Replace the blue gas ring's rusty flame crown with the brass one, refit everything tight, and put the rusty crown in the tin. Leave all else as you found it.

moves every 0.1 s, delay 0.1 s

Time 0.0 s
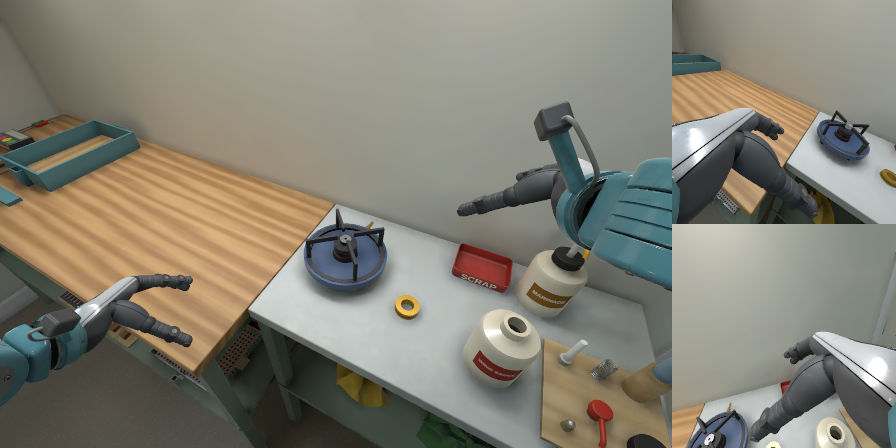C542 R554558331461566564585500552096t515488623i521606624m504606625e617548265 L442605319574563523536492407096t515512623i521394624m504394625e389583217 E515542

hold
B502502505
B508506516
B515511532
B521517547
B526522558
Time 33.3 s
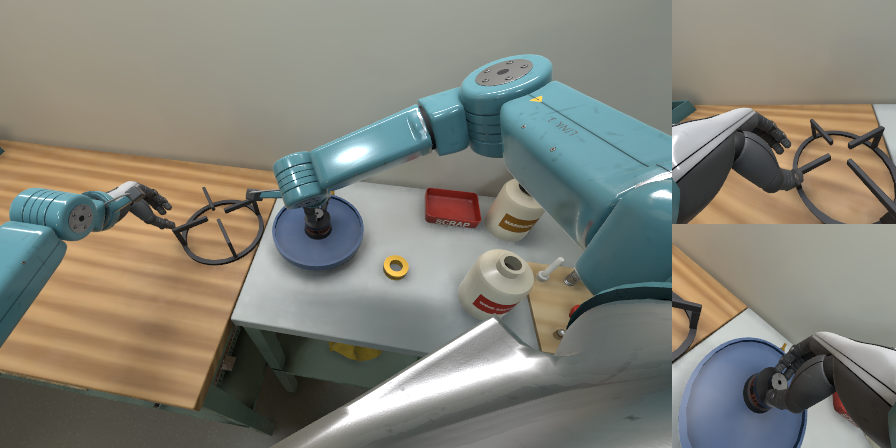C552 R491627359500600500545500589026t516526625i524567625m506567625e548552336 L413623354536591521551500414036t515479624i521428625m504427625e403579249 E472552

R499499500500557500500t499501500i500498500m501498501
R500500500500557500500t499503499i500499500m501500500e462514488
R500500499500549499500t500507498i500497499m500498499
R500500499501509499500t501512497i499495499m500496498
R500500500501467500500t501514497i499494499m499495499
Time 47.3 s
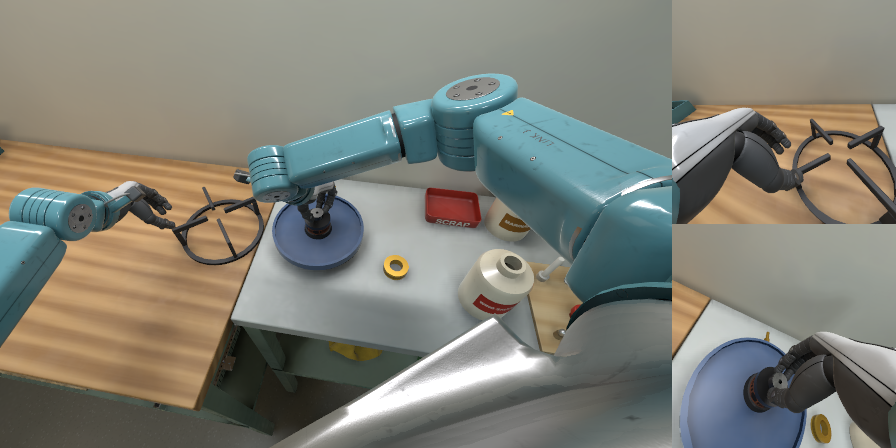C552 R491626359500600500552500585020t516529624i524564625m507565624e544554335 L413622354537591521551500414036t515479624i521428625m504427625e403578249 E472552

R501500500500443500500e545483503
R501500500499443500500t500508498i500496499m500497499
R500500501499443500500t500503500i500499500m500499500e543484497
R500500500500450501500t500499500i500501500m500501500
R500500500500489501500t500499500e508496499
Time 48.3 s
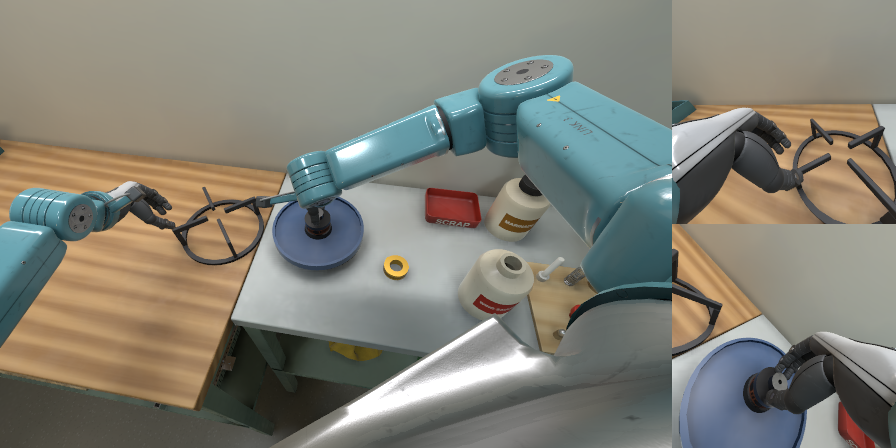C552 R491626359500600499526501596026t516526624i524566625m507567624e553552336 L413623354536591521551500414036t515479624i521428625m504427625e403579249 E472552

R500499500500556499500
R500500500500557499500t499503500i500497500m500499501e459514490
R500500500500557499500t499502500i500499500m500501501
R499499500501548499500t500507499i500497500m500499500
R500500500500509500500t501511498i499496499m500497499
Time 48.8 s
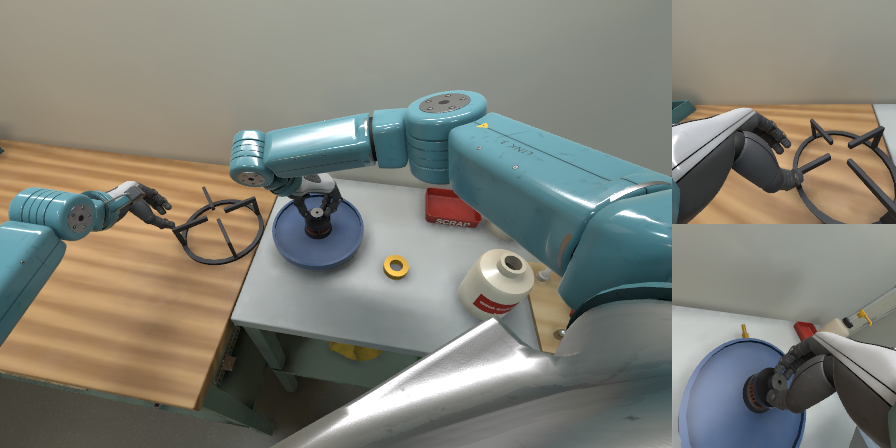C552 R491626359500600500596500529024t515528624i524565625m507567625e533559331 L413622354537591521551500414036t515479624i521428625m504427625e403578249 E472552

R501500500500468500500t501512497i499495498m499495498
R501500500500448500500i499494498e535486512
R501500500500443500500t500512496i499493498m500494498
R501500500500442500500t499512497e543482510
R502500500500443500500m500495499
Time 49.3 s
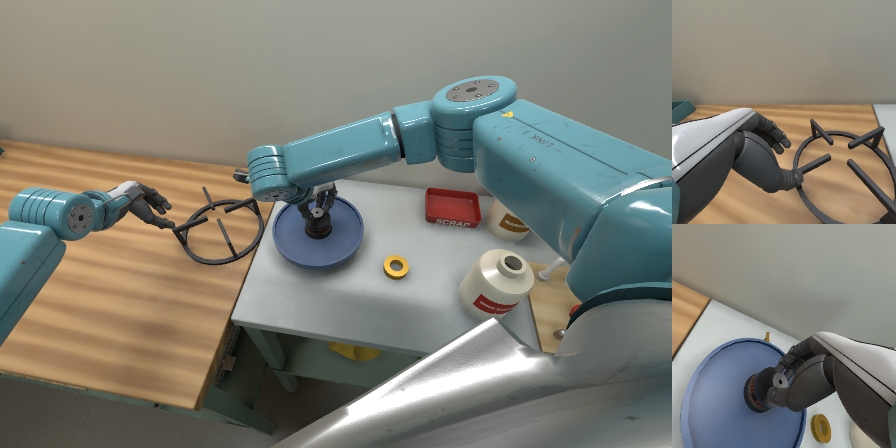C552 R491626359501600500543500590020t516530624i524563625m506565624e549553336 L413622354537591522551500414036t515479624i521428625m504427625e403578249 E472552

R501500500499443500500e546483503
R501500500499442500500t499509498i500496499m500497499 L500500500
R501500500500442501500t500503499i500499499m500499499e542481498
R501500500500450501500t500499500i500501500m500501500
R501500500500489500500t500499500i500501500m500501500
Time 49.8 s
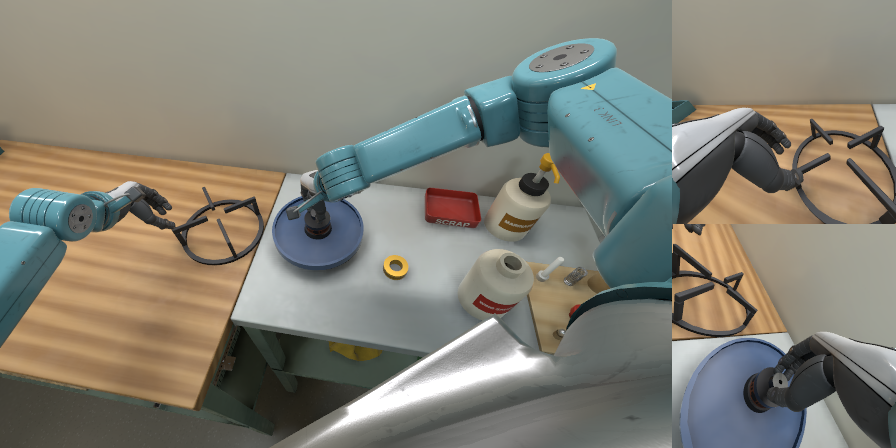C552 R491626359501600500447501585021t516529624i524564625m506566625e569544336 L413622354537591521551500414036t515479624i521428625m504427625e403579249 E472552

R500500501500531500500t500498500i500502500m500502500
R500500500500552500500i500502500m500502500e466515503
R500500500501556500500t500498500
R500500501501556500500t500499500m501500500e455514499
R500500500500556500500t500499500
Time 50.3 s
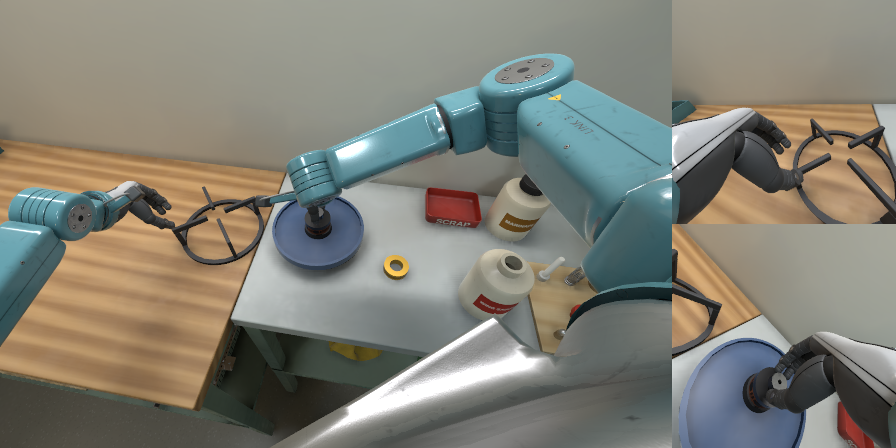C552 R492626359500600499526501596026t516526624i524567625m506568625e553551336 L413622354536591521551500414036t515479624i521428625m504427625e403578249 E472552

R499500500500556499500
R499500500500556499500t499503500i500499501m499498501
R500500500501556499500t499502499i500501500m499500500e460513488
R501500499501549499500t500507499i499498500m499498500
R500500500501510500500t501511497i499496498m500496498
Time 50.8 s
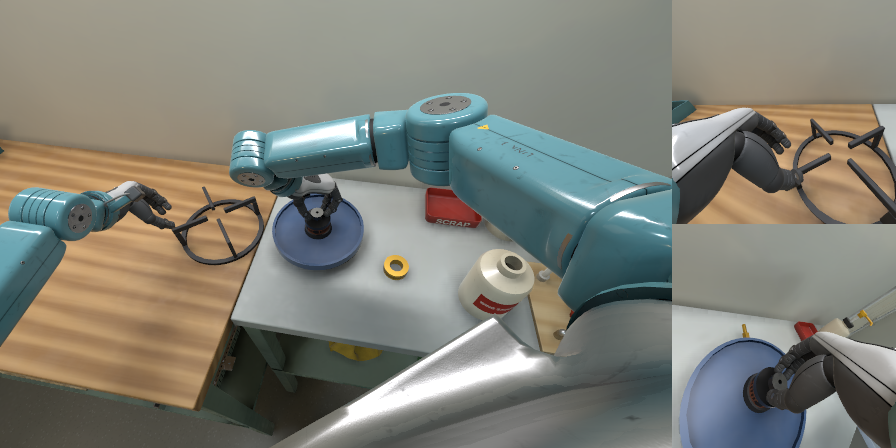C552 R491626359500600500596500529024t515528624i524567625m506567625e533559331 L413622354537591521551500414036t515479624i521428625m504427625e403578249 E472552

R500500501500467500500t501513497i499494499m500495498
R501500501500447500500e535485512
R502499501500444500500m500495499
R502500500500443500500t497511497m500496499
R501500500500442500500t494511497m500497499e545483507
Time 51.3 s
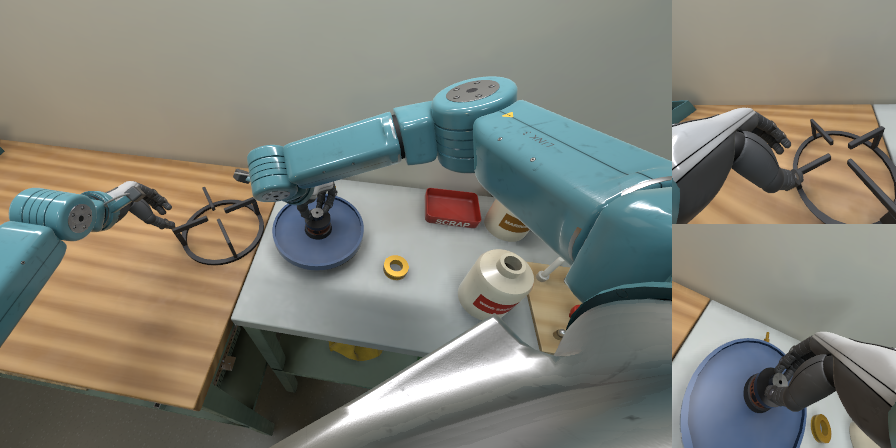C552 R491626359500600500544500590020t520530624i523564625m506565624e549554336 L413623354537591522551500414036t515479624i521428625m504427625e403579250 E472552

R501500500499442500500
R502500500499443500500t493510497m500496499e546482500
R503500500500443500500
R504500501500447500500t489507497i500498499m500494498
R505499502501466500500t488504498e520487498
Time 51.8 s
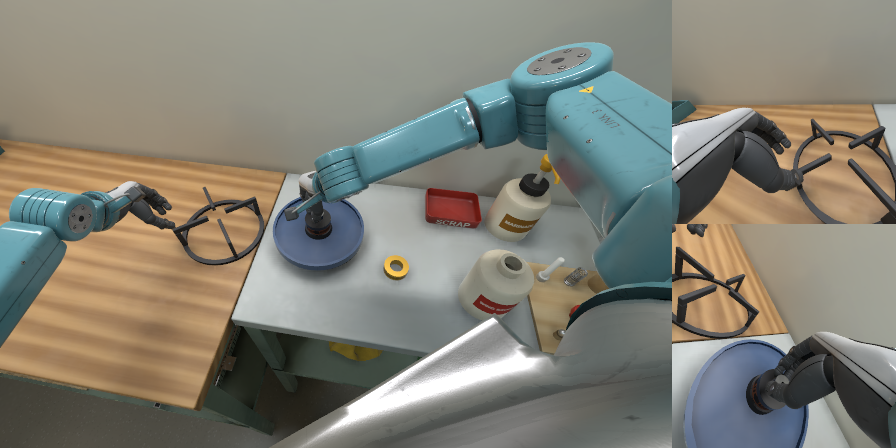C552 R490626359501600499453501588013t523536623i523562625m506566625e567547336 L413623354537591522551500414036t515479624i521428625m504427625e403579250 E472552

Rt493506498i500497499e509493499
R505499504500498500500
hold
R505500504500500500500
hold
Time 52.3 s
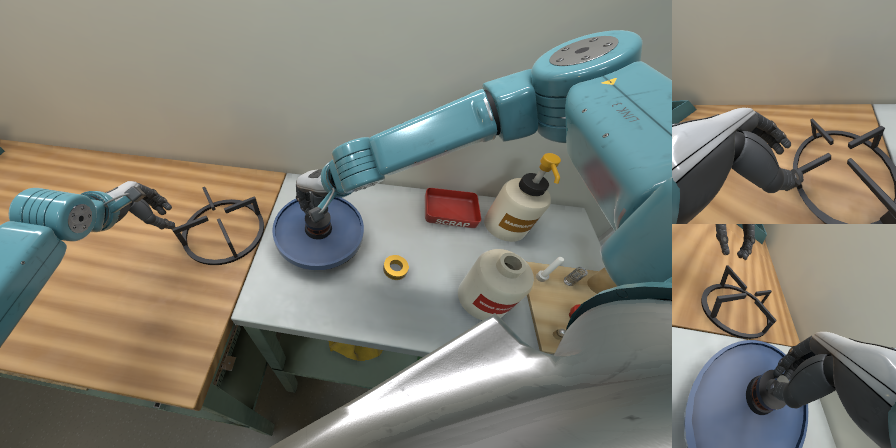C552 R490626358500600499436500577011t523537622i523560624m506566625e572544336 L413623354537591522551500414036t515479624i521428625m504427625e403579250 E472552

R500500501500500500500
hold
hold
R502500502
R500500500500500500500
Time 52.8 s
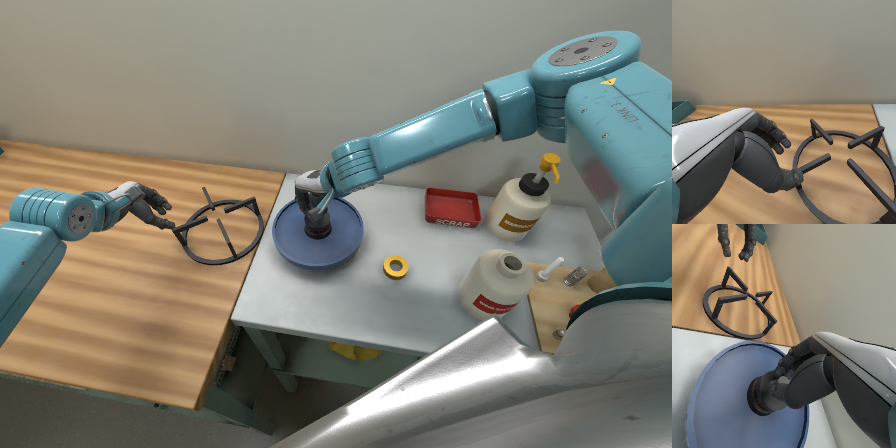C552 R490626358500600499436500576012t520536622i523559624m506566625e571544335 L413623354537591522551500414036t515479624i521428625m504427625e403579249 E472552

hold
hold
hold
R500500500
Rt498507498m500492498
hold
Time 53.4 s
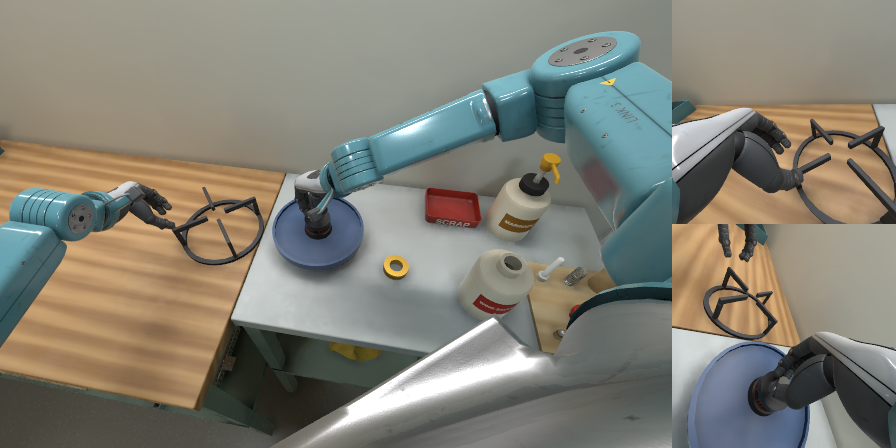C552 R490626358500600499436500577012t519536622i523559623m506567625e571544335 L413623354537591522551500414036t515479624i521428625m504427625e403579249 E472552

hold
hold
R504501503t500504499m500495499
R507501506501501499500t500501500m500499500
Rt499499500i500501500m500501500
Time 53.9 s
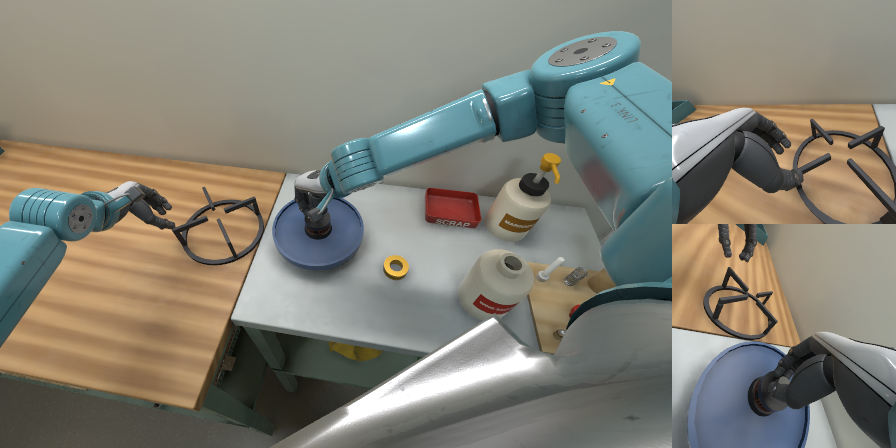C552 R490626358499600499435500576012t521536623i523559624m506567626e572544335 L413623354537591522551500414036t515479624i521428625m504427625e403579249 E472552

Rt497498500i500502500m500502500
Rt497498500i500502500m500503500
R503501503500500500500t497498500i500502500m500503500
Rt495492500i500508500m500505499
Rt493489500i500510501m500503499
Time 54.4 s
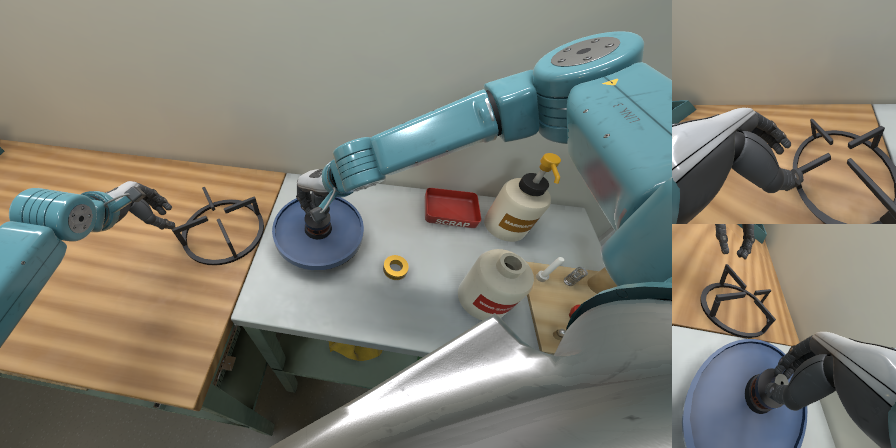C552 R491626359500600500436500577020t521532623i524563624m506570626e572544335 L413623354537591522551500414036t515479624i521428625m504427625e403579250 E472552

Rt492488500i500511501m500501499
Rt496494501i500505501
Rt499500501i500499501m500498500
R500500499
R501500499500511500500t501502500
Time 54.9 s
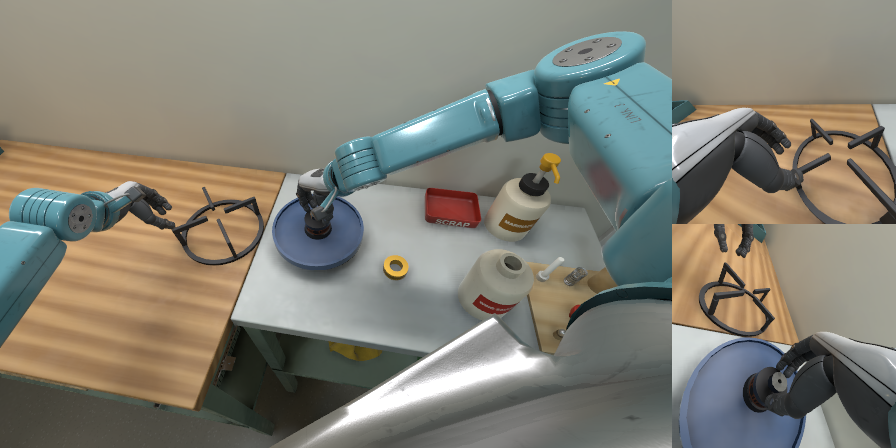C552 R491626359500600500436500577036t514521624i524572625m506571625e572544335 L413623354537591522551500414036t515479624i521428625m504427625e403579249 E472552

R501500500500532500500t501501500
R500501500500547500500e471513504
R499500500500551500500
R499499500501552499500
R500500499500552499500e456515498
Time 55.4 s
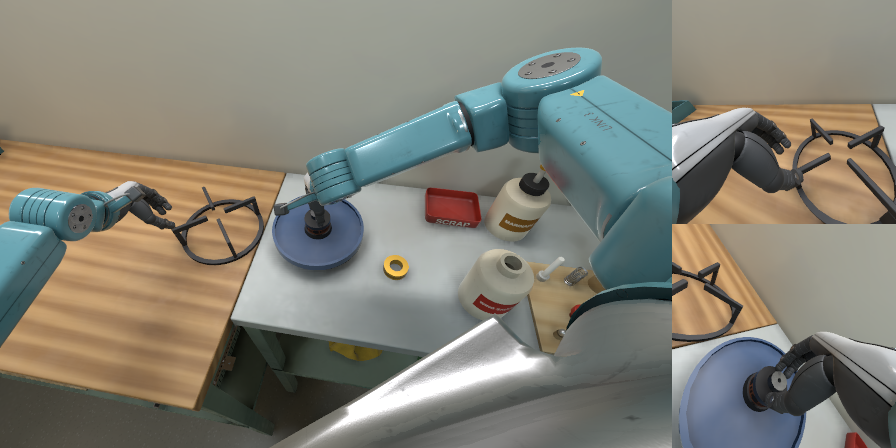C552 R492626359500600499499501600033t515523624i524571626m506571625e558551336 L413622354537591521551500414036t515479624i521428625m504427625e403579249 E472552

R500500499500552499500t500505500i500494500m500495500
R499500500501552499500
R499501499500540499500i500494500m500495500e469512493
R500500499500519500500i500499500m500499500
Rt500504499i500497499m500499499
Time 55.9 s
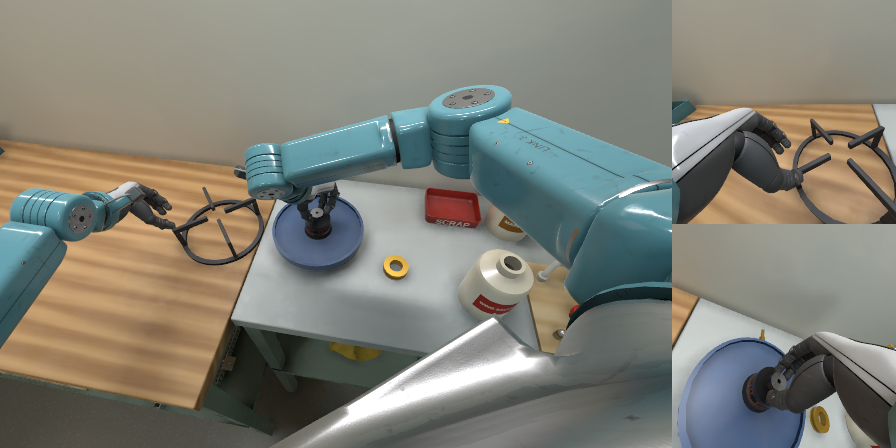C552 R492626359500600499574500567024t515527624i524565626m506566625e542557333 L413623354537591521551500414036t515479624i521428625m504427625e403579249 E472552

Rt501509498i499495499m500497499
R500500500500508499500t501512497i499493498m500495498
R500500501500523499500
R500500501500533500500t501512497i499492498m500496499
R500500500501537500500e476505492
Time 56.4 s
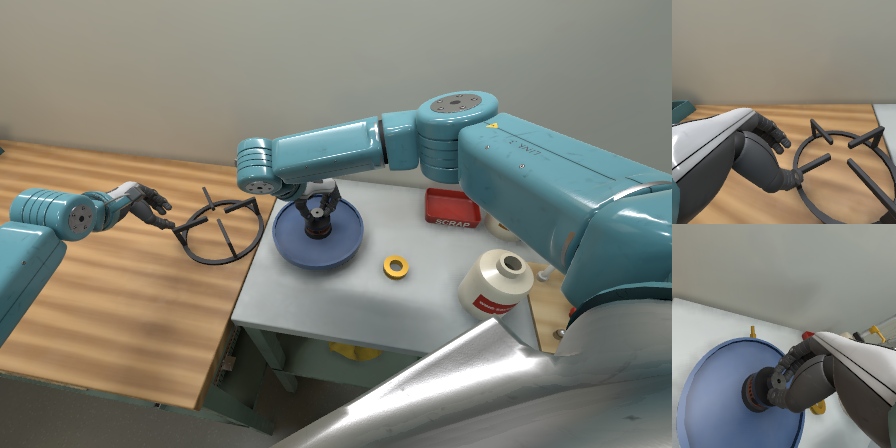C552 R492626359501600499588500548020t515529624i524564625m506563624e536560332 L413623354537591522551500414036t515479624i521428625m504427625e403579249 E472552

R500500500500519500500
R500500501500485500500
R501500501500461500500t502510497i499494498m500498499
R501500500500453500500t502509498
R500500501500452500500t500510498m500499500e533486510
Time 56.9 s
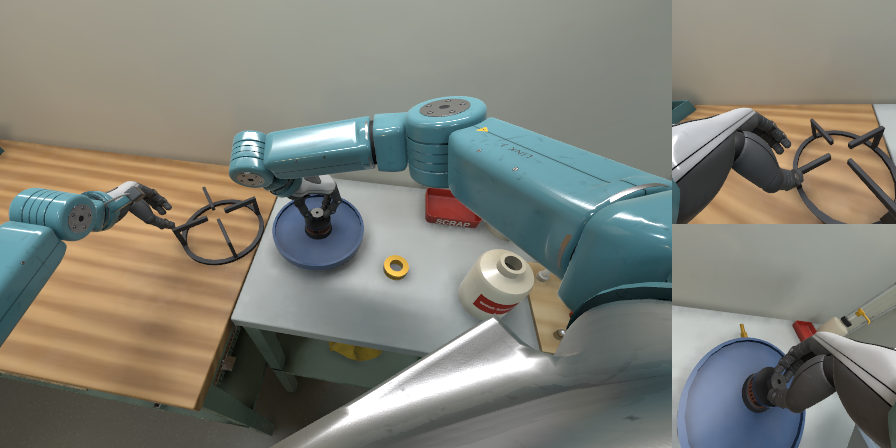C552 R492626359501600500582500558020t517528624i523564626m506562624e541558333 L413622354537591522551500414036t515479624i521428625m504427625e403579250 E472552

R499500501500452500500t497512497i499492498
R500500500499453500500m500498499
R501500499499453500500t495511496m500496498e538485504
R502500499499453501500t492509497i500494498
R502500498499452500500t490508497i500495498m500497499e539485500
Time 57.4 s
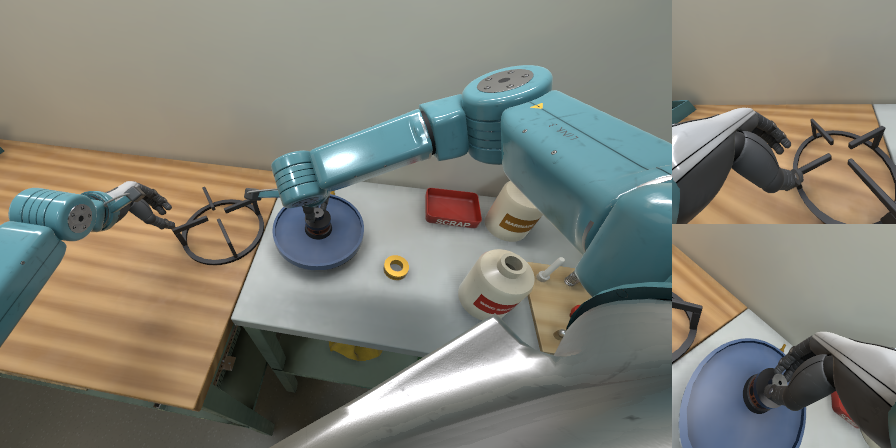C552 R491626359501600500508500600017t523531624i523563625m506563624e560550336 L413623354537591522551500414036t515479624i521428625m504427625e403579249 E472552

R503500499500452500500t487508498m501494499
R504500499500453500500t487507498m500493498e534486496
R503500500500463501500i499495499m500494498e522487497
R502500501500481501500t490509497i499493499m500495498
hold
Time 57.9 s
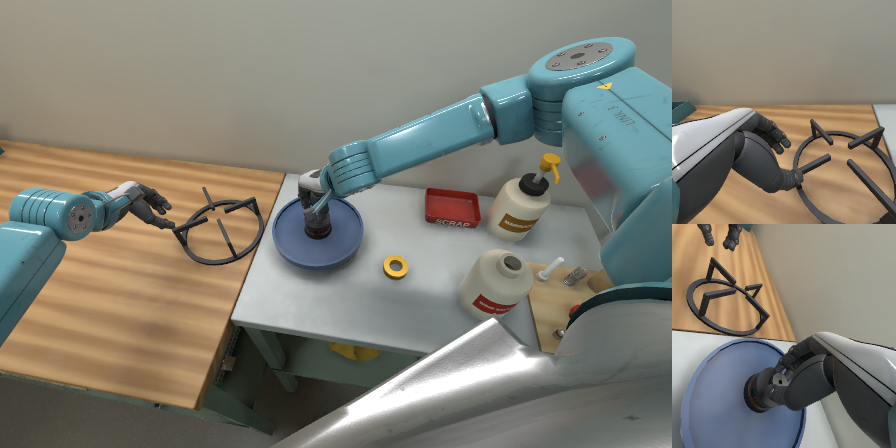C552 R491626359500600500438500578019t516530624i525565625m505563625e572544335 L413623354537591522551500414036t515479624i521428625m504427625e403579249 E472552

R500500500t496507497i499494498m501496498
Rt498505499i499495499m501497499
Rt499503499i499496499m501498499
Rt500506499i498494499m501497499
R500499499t500509498i498493498m500496498
R500498499t500508498m500497498
R500496499t500506498i499494498
R500495499t500505499i499495499m501497499
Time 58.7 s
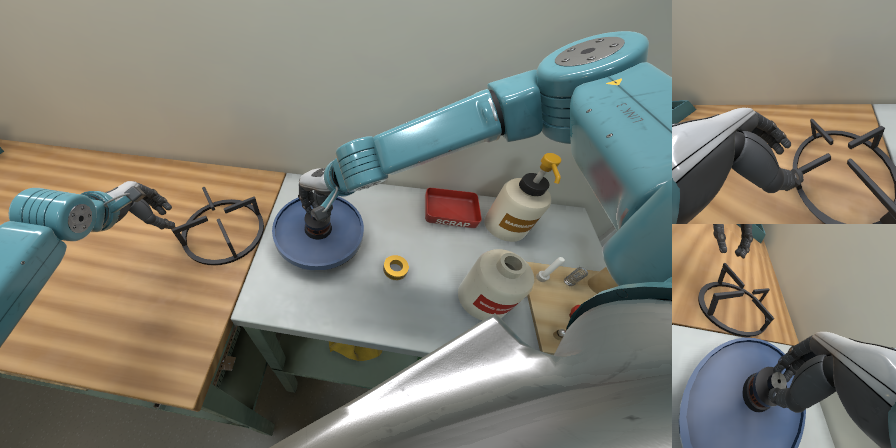C552 R492626359500600500436500577020t514530624i525565626m506564625e573544335 L413623354537591521551500414036t515479624i521428625m504427625e403579249 E472552

R500500500i498493498
R500500500500500500500t501507498i498492498m500495498
R500500499
hold
hold
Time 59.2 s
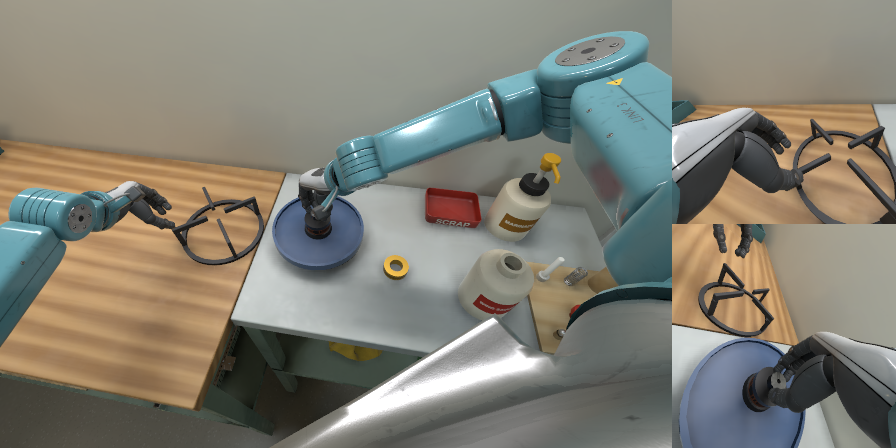C552 R492626359500600500436500577020t514530624i525565626m506564625e573544335 L413623354537591521551500414036t515479624i521428625m504427625e403579249 E472552

hold
Rt501506499i499494499m500497499
Rt500502500i499498500m500499500
Rt500499500i500501500m500501500
Rt500499500m500501500
Rt500498500i500502500m500502500
Rt500497500i500502500m500502500
Rt500494500i500506500m500505500
Rt501495500i499506499m501507500
Rt501496500i499504499
Ri499501499m500502500
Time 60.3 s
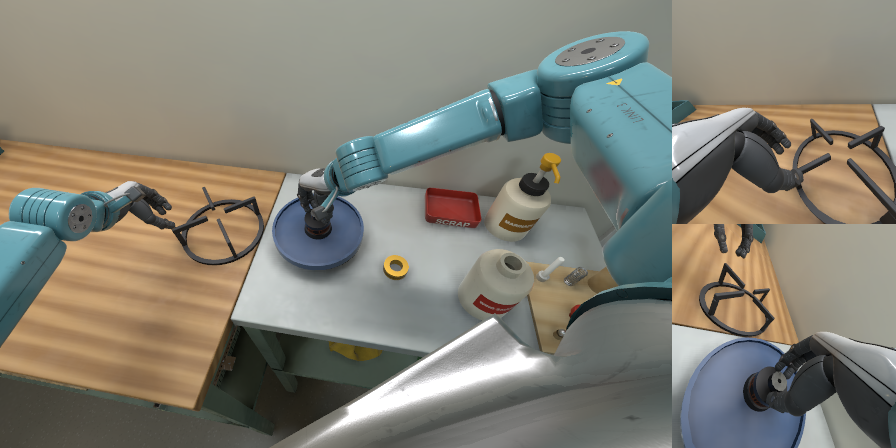C552 R492626359500600500436500577035t514523624i524573625m506572625e573544335 L413623354537591521551500414036t515479624i521428625m504427625e403579249 E472552

Ri500499500
R500500501i500499500m500499500
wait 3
R499501500t501501500i500499500m500499500
R499502500500503500500t501506499i499497499m500497499
R499501500500521499500t501501500i500499500m500499500
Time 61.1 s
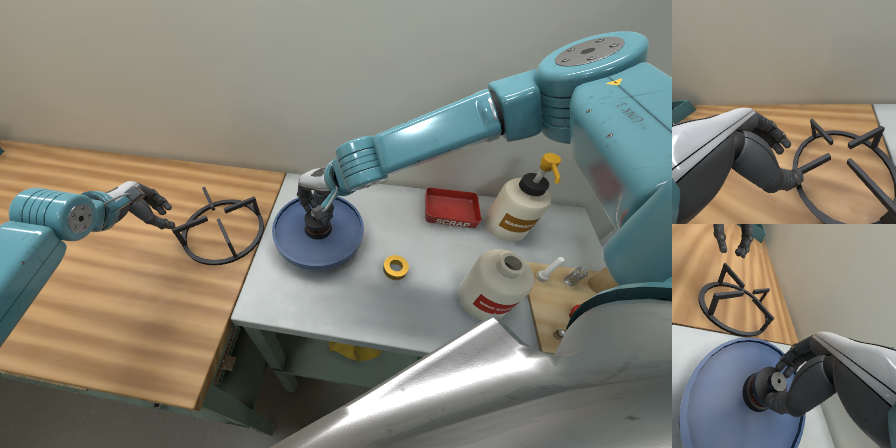C552 R492626359500600500437500577034t515523624i524572625m506571625e572545335 L413622354537591521551500414036t515479624i521428625m504427625e403579249 E472552

R500501500500540499500t501506499i500497499m500497499e477512503
R500500500500550500500t500497501i500501501m500501501
R500500501501552500500e461514502
R500500500501552500500
R500500500501552499500t500502500i500497500m500497500
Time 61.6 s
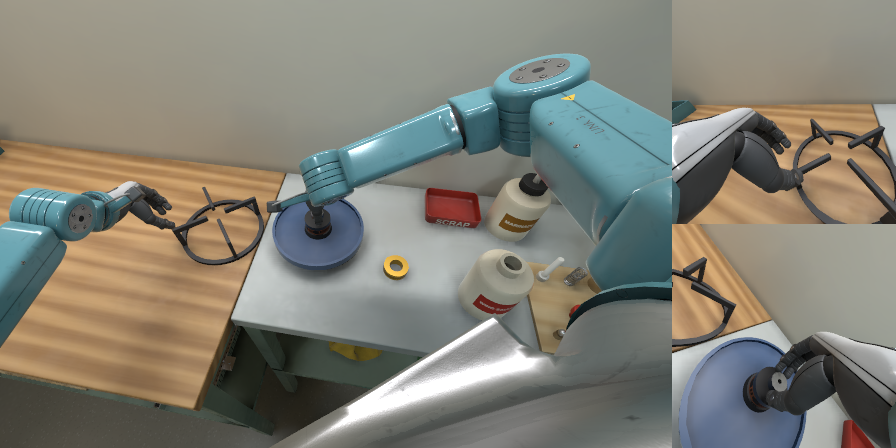C552 R492626359500600499499501600031t515524624i524571625m506570625e560550336 L413623354537591521551500414036t515479624i521428625m504427625e403579249 E472552

R500500500500552499500t500505500i500494500m500495500e458514495
R500500499500549499500i500494500m500495500
R500500499500531499500t500501500i500499500m500499500
Rt500503499i500499499m500499499
R500500500t501507498i500497498m500498498
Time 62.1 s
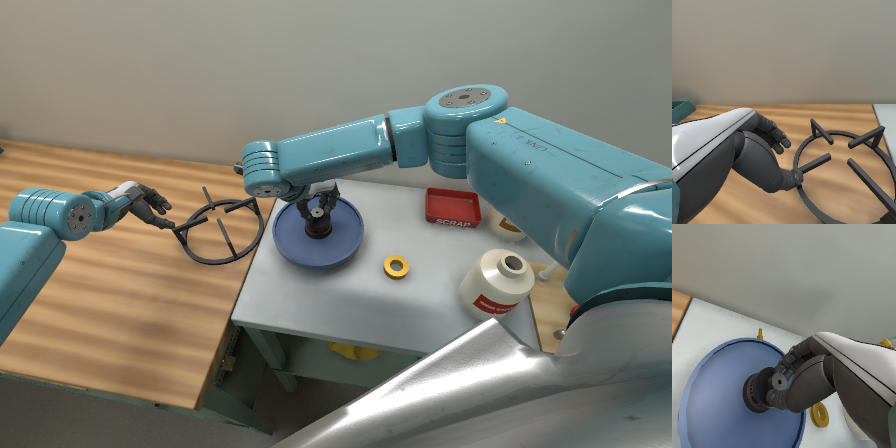C552 R492626359501600499575500566025t515527624i524566626m506566625e541557333 L413622354537591521551500414036t515479624i521428625m504427625e403578249 E472552

R500500500500502500500t500508498i500496499m500496499
R500500501501515500500t500505499m500497500
R500500501501529500500t500505499
R500500500500536500500t502507499
R500500500500532500500t503508498i499497499m500498499e479503493
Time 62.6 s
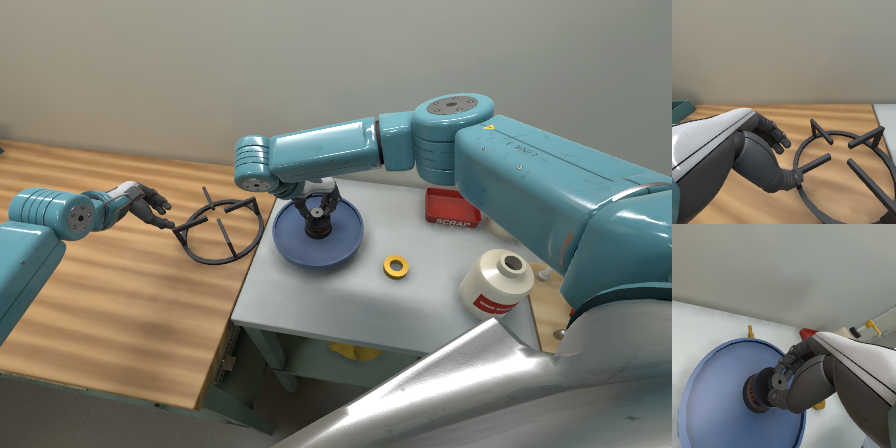C552 R491626359500600500591500542022t514528624i524565625m506564625e534560331 L413622354537591522551500414036t515479624i521428625m504427625e403579249 E472552

R500500500500503500500t503509498i499496499m500497499
R501499501500471500500t503508498
R501499501500455500500i499495499
R500500501500453500500t502510498m500497499e532487510
R500500501500452500500t501511497i499494498
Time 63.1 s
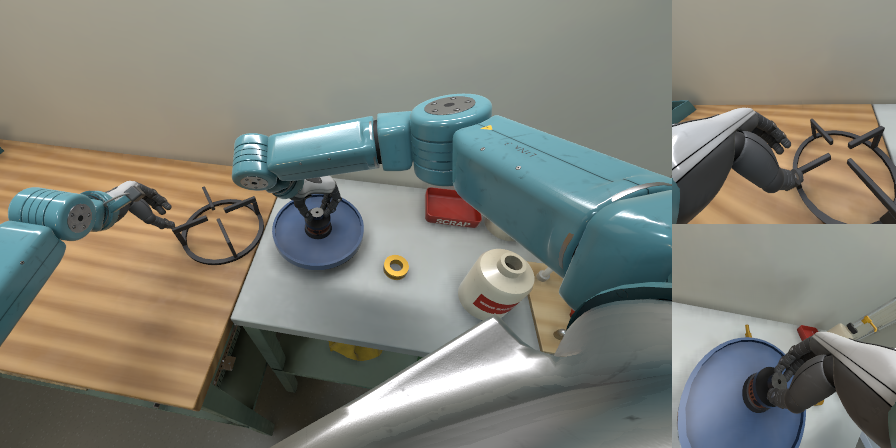C552 R492626359500600500582500558021t516528624i524565625m506563625e539558333 L413622354537591522551500414036t515479624i521428625m504427625e403578249 E472552

R500500500500452500500t501512497m500497498
R500500500499452500500t502512497e537485505
R500500500499453500500
R500500500499453501500
R500500500499453501500e537486499
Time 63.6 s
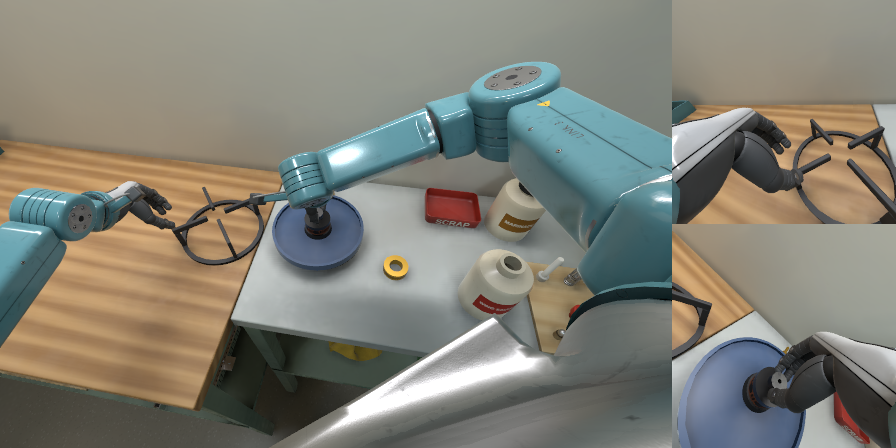C552 R491627359501600500499500600020t515529624i524565625m506563624e562550336 L413623354537591522551500414036t515479624i521428625m504427625e403579249 E472552

R500500500500453501500
R500499500500457501500
R500499500500473501500
R500499500500490500500
R499500500t501509498i499494499m500497499
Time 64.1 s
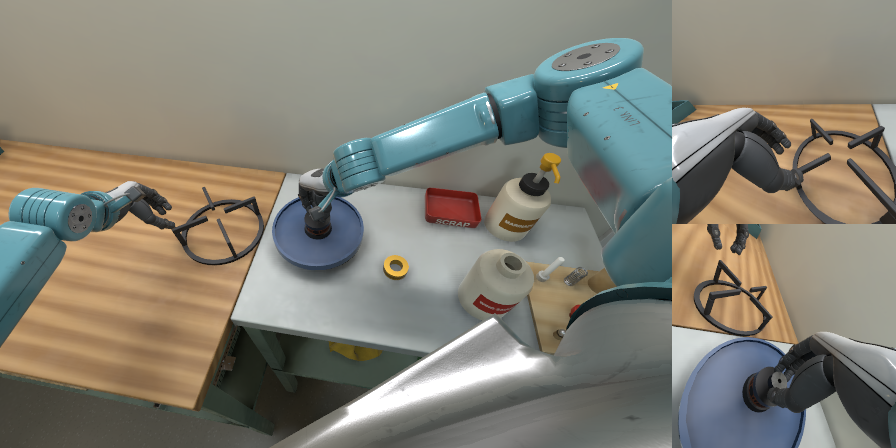C552 R492626359500600500436500577020t515530624i524565625m506564624e573545335 L413622354537591522551500414036t515479624i521428625m504427625e403579249 E472552

Rt501506498i499495499
hold
Rm500498500
Rt501507499
R500500499
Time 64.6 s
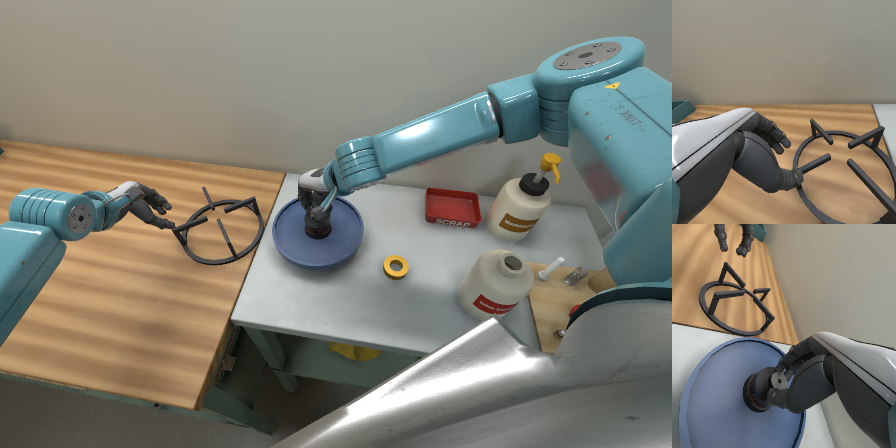C552 R492626359501600500436500577021t515529624i524565625m506564625e573545335 L413622354537591521551500414036t515479624i521428625m504427625e403579249 E472552

hold
hold
hold
R500499499
R500497499
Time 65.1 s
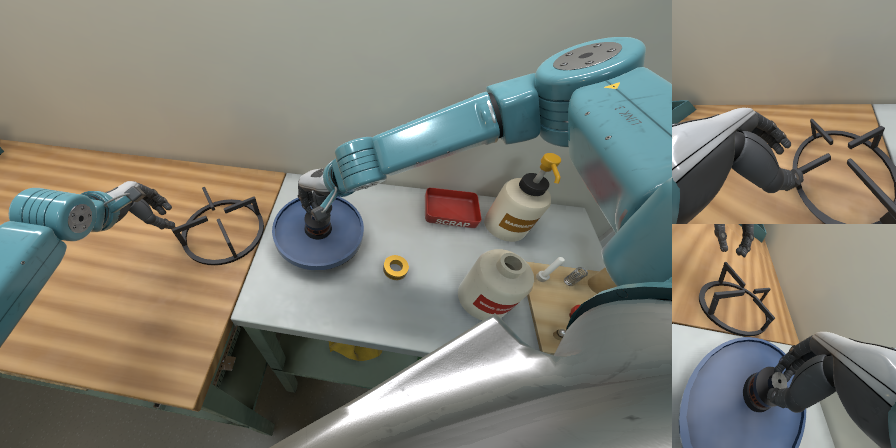C552 R492626359501600500436500577021t515529624i524565625m506564625e573545335 L413623354537591521551500414036t515479624i521428625m504427625e403579249 E472552

R500496500t502508498m500497498
R500496500t502509498i499494499m500496498
Rt502507498i499495499m500497499
Rt501507498
R500500500
